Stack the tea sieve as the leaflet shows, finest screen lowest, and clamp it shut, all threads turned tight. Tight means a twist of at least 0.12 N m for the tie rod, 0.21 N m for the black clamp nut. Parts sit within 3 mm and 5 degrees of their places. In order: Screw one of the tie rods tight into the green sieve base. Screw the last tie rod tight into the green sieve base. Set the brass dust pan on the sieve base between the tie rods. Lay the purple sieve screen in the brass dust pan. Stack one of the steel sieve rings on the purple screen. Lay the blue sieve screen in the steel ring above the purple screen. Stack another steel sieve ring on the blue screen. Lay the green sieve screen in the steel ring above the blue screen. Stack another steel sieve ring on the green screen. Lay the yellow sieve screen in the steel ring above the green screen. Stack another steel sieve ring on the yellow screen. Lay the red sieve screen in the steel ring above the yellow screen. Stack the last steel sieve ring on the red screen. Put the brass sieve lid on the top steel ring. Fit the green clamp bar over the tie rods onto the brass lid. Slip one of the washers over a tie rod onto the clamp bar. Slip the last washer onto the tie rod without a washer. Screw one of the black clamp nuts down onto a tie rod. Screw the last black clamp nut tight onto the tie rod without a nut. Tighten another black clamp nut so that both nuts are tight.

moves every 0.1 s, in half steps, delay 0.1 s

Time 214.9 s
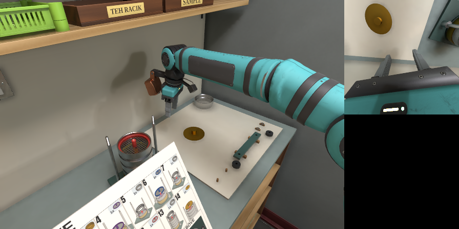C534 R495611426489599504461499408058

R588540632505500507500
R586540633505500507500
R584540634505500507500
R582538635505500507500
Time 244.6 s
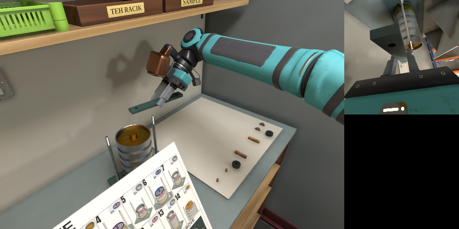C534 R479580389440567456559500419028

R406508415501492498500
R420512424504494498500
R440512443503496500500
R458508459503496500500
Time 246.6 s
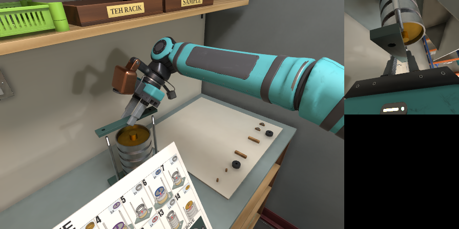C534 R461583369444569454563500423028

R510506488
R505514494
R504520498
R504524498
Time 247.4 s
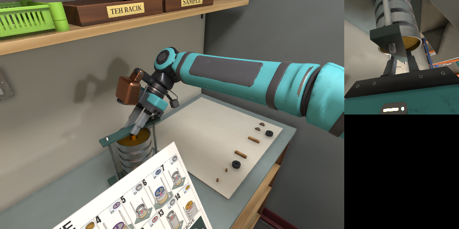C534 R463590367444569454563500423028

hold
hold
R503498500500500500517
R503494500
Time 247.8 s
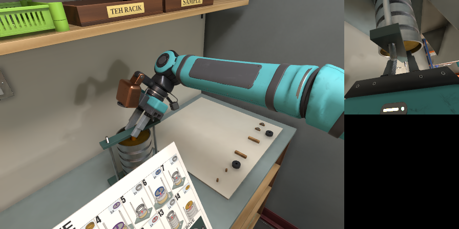C534 R463591367444569454563500423029

R503482500
R503468497500502500493
R508462494500508500500
R513466490502516501497
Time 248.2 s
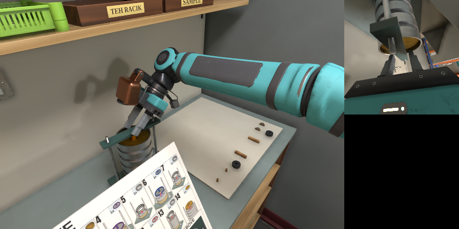C534 R463589367444569454563500422038

R525476482502530501500
R535486474500544500500
R551494465500560500500
R565498462500570500500
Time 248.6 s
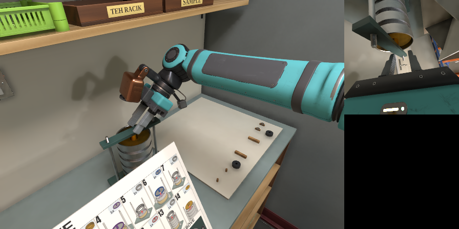C534 R467585363436569466547500412035

R574500466503570499500
R579500479503564497500
R587498504502550492500
R599498528501536490500
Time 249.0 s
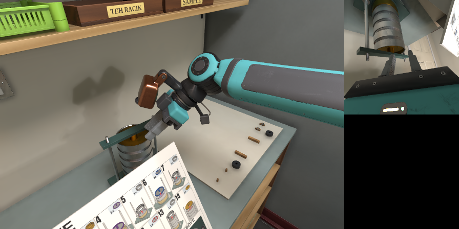C534 R479585358429570493510500400035

R615502551501518488500
R629506566502504486500
R637514576502494486500
R639520582500490486500
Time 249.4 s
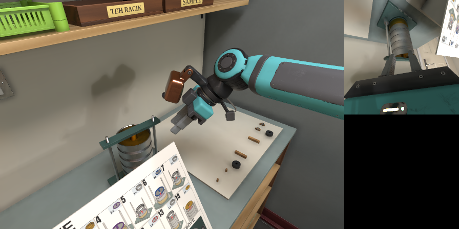C534 R498586367433574501499500400035

R636532585500492486500
R633544587500496488500
R628556587500502490500
R624564587500506490500
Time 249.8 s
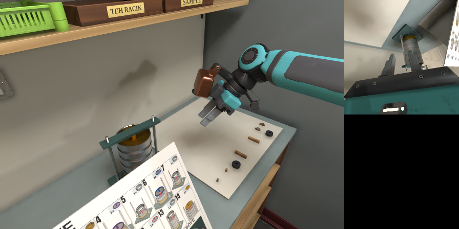C534 R521592382438579499503500400035

R622570589500510492500
R619574589500512492500
R620576588500514492500
R620576587502514492500
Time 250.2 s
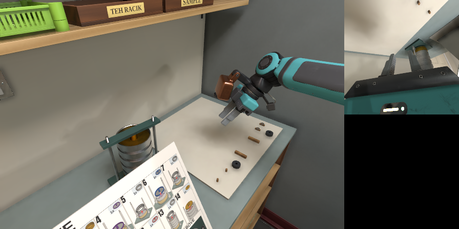C534 R542604397441581502497500400035

R620576587502512492500
R618576586501512492500
R618576588499512492500
R617574587499514492500
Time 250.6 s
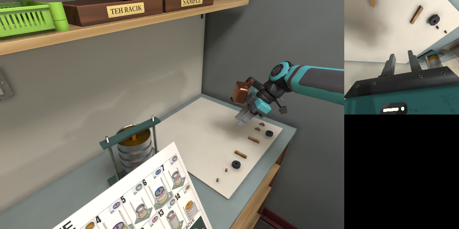C534 R562617412445583506489500401035

R617574587499514492500
R612572581499512492500
R601564573501510494500
R584552562501510494500
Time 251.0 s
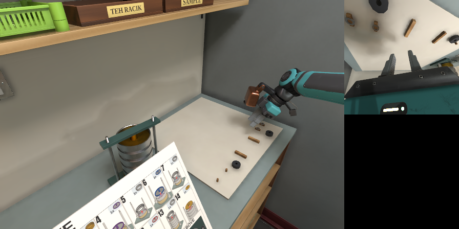C534 R582630427449585509481500402035

R562538547
R544526532
R524514517500502498500
hold
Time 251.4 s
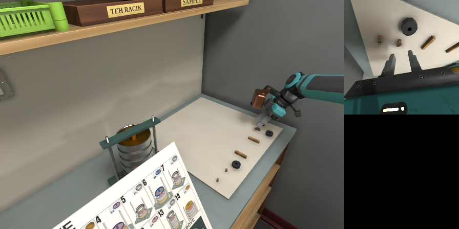C534 R592636435451586511478500403035

hold
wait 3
R497498497
hold
R497496497
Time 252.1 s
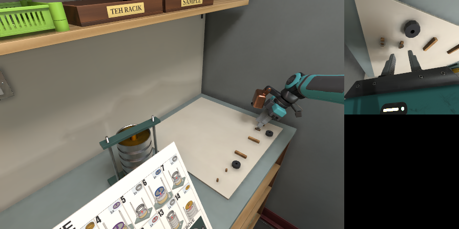C534 R593637435451587511477500403035

hold
hold
R499510496
R499524494
R499534494
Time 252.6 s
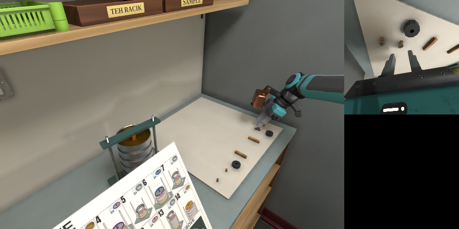C534 R593637435451587511477500403035

R499532496
R499520496
hold
hold
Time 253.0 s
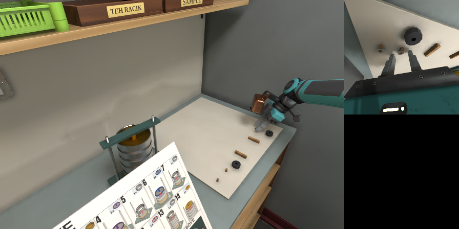C534 R593643435451587511477500403035

hold
R500496498502500500466
hold
hold
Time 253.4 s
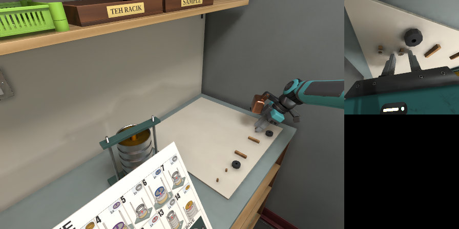C534 R593643435451587512477500403023

hold
hold
hold
hold
hold
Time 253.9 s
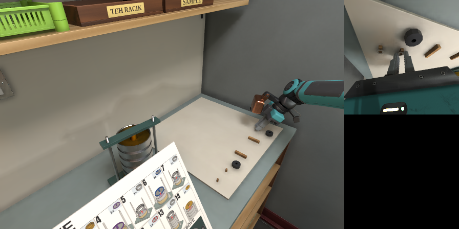C534 R593643435451587512477501403014

R500484498
R495472495
R481462488500502500500
R463462476500504500500
R440462463500508500500
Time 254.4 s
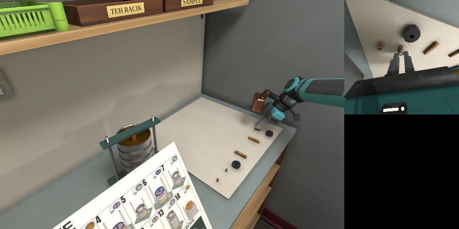C534 R592640434451587512477500403014

R420458450500510500500
R397450438500512500500
R385442428500512500500
R375440424501514502500
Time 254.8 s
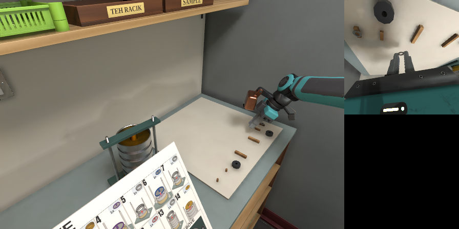C534 R579633427452587514472500404014

R374438420501514502500
R372438421501514502500
R371438421501514502500
R373440421501514502500
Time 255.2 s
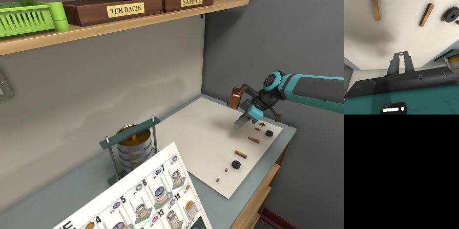C534 R558623414454587519464501407014

R372440421501514502500
R373440421501512502500
R372440421501512502500
R372440420501512502500
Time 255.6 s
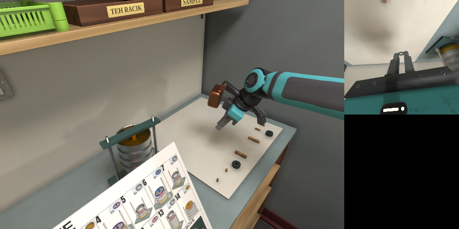C534 R536614401456587523456501410014

R371440420498514501500
R371442422498514501500
R371442422499514503500
R371442421501512502500
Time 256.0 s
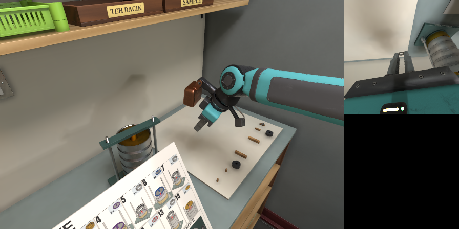C534 R514604388458587526449501414014

R373442422501512502500
R377444425501512502500
R382448430498512501500
R385452432498510501500
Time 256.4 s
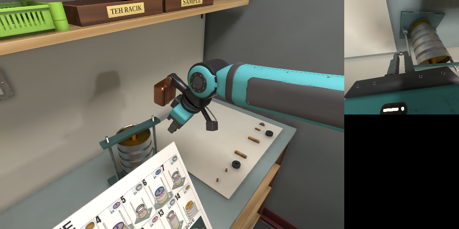C534 R492594375460586530442501419014

R386454433498510501500
R382456432501512502500
R381458433501512502500
R389466441501510502500
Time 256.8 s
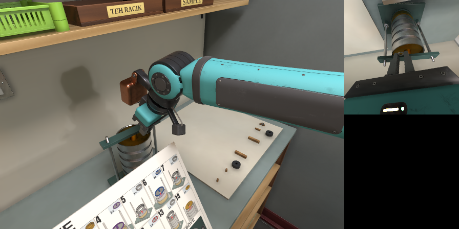C534 R472587363462587532437501423014

R403474451498508501500
R427484466499506501500
R449490476499506501500
R474494486
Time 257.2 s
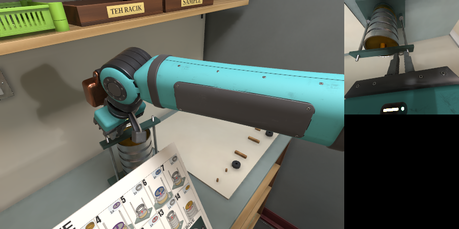C534 R454582354464587535432501427014

hold
hold
hold
hold
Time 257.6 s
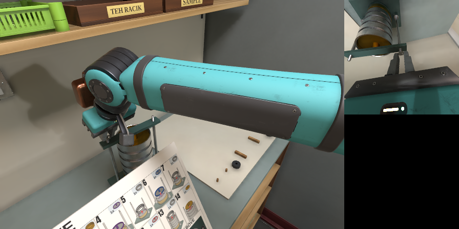C534 R451582353464586535431500428014

hold
hold
R506498500
R507498502
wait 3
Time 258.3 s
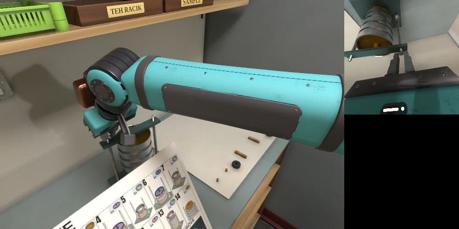C534 R451582353464586535431500428014

R493496510
R485498519
R482504522
R488510517
R494506508
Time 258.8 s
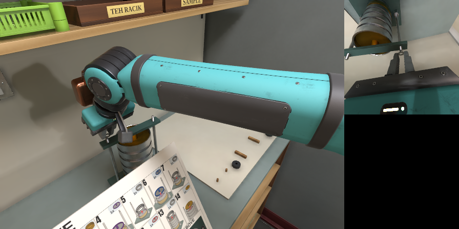C534 R449582355464587535431501428014

hold
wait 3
R503498497
R503500497
R504502499
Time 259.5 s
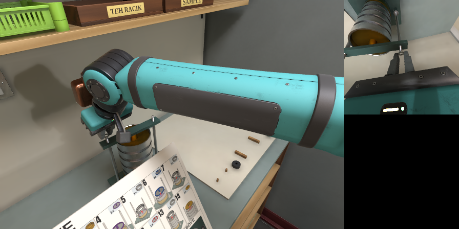C534 R448583357464586535431501428014

R504502499
R504504499
hold
hold
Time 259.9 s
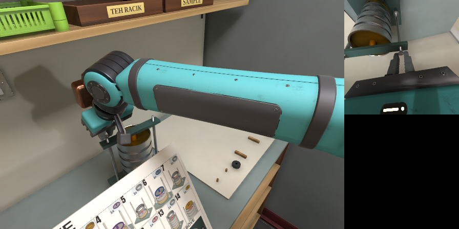C534 R448584356464586535431500428014

hold
hold
R503504500
R503510500
R503514500
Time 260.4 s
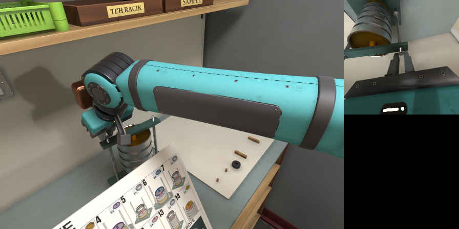C534 R448585356464586535431500428014

R503514500
hold
hold
hold
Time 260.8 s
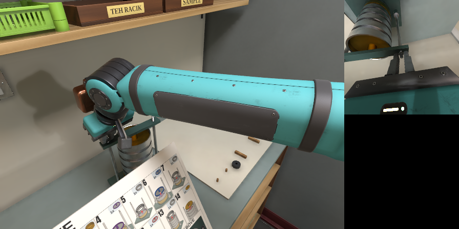C534 R448588356464586535431501428014

hold
R504498499500500500514
hold
hold
R501496499
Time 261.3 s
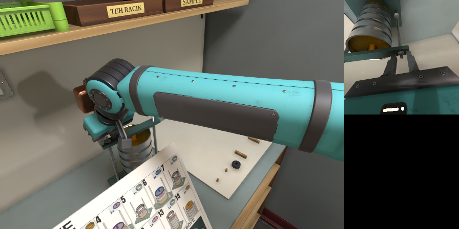C534 R448588356464586535431501428028

R501488499
R501474499
R507460502500500500503
R514452506
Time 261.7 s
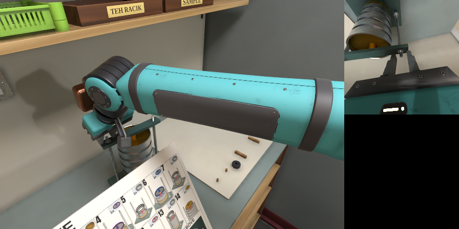C534 R448586356464586535431501428029

R531454515500500500503
R553460527
R581472542
R607486558
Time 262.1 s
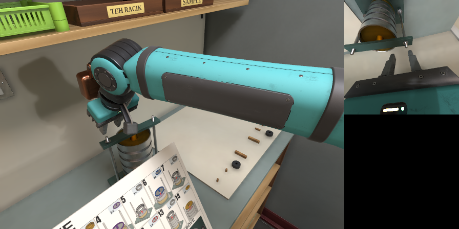C534 R454579359464587535431501427034

R624498570
R635510576
R638520579500500500500
R638530579
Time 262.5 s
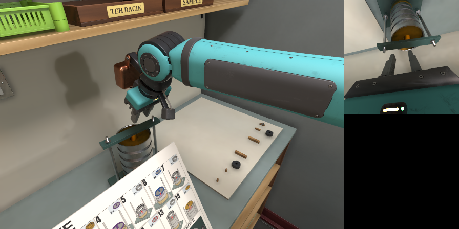C534 R474579371464586535431500427034

R636538577
R638544576
R636550575
R635554576
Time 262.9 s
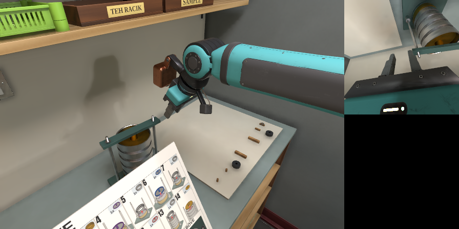C534 R497586385463586534432500427034

R634558575
R633560575
R632562573
R632562573
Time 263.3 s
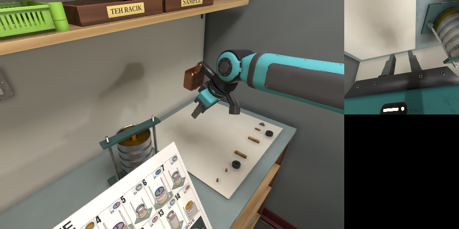C534 R520596398463586534432500427034

R631562575
R632564576
R632564576
R632564573
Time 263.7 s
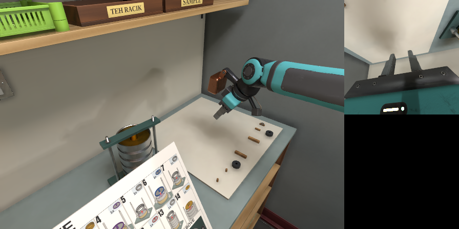C534 R542607411463586534431500427034

R632562573
R631564575
R631564575
R631564575
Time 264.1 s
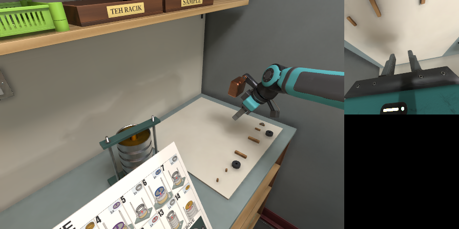C534 R565618424463586534431500427034

R629562573
R628562572
R618558567
R602550558
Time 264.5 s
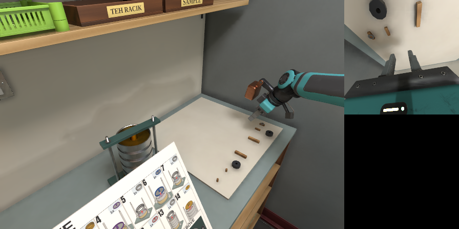C534 R587629436463586534431500427034

R579538546
R558526533
R538516520
hold
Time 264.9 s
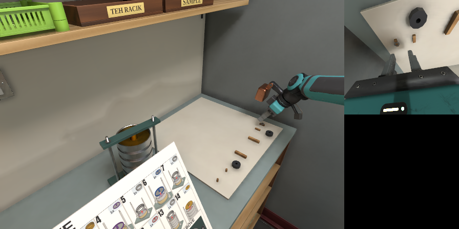C534 R601636444463586534431500427034

hold
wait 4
R497496497
R496496496
hold
